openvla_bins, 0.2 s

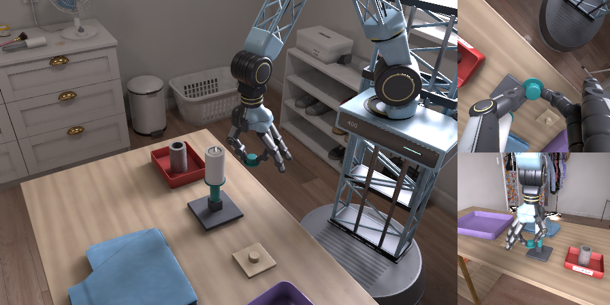R 69 9 1244, 4 82 57, 94 17 -31, 26, tips 0 -27 175, 30 103 173, 0 22 177, -30 98 175. Camera 907, 1 -81 -59

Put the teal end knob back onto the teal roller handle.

125 100 106 128 108 113 19 128 129 128 128 128 128 128 128 128 128 127 128
